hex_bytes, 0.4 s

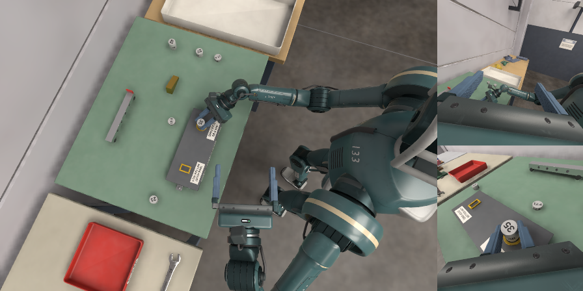R -73 962 321, -72 53 -44, -52 0 85, 31. L 58 565 74, 4 7 100, 100 2 -5, 110. Base. Camera 1027, 0 97 23, 100 0 0

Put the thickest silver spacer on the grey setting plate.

79F80783C800800800CFF800800800800800800000800800800
